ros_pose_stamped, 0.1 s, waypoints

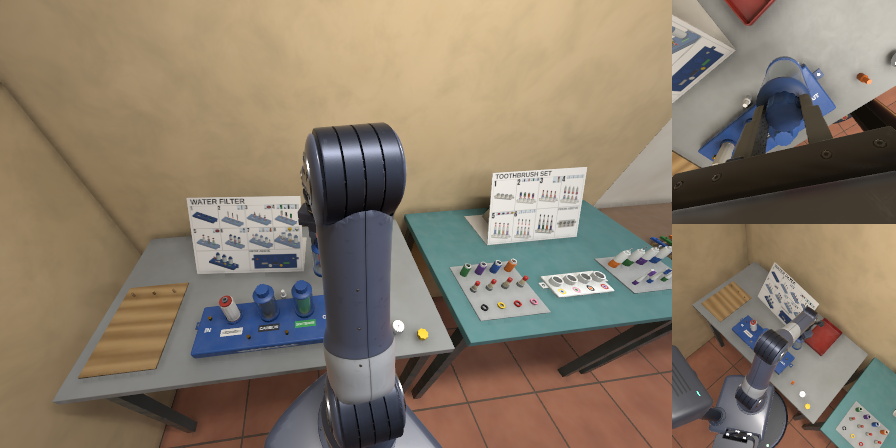R 433 -185 258, 0 0 -100, -81 -58 0, 36. Base. Camera 6 101 790, 58 -46 -67, -63 -78 0
pose: {position: {x: 0.4334, y: -0.1852, z: 0.2578}, orientation: {x: 0.889, y: -0.458, z: -0.002, w: 0.001}}
gripper: {position: 0.0365}
base: {forward: 0.0000, left: 0.0000, turn_left: 0.000}

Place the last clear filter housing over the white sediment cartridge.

pose: {position: {x: 0.4495, y: -0.1667, z: 0.2681}, orientation: {x: 0.907, y: -0.422, z: -0.002, w: -0.002}}
gripper: {position: 0.0005}
base: {forward: -0.0003, left: -0.0008, turn_left: 0.000}
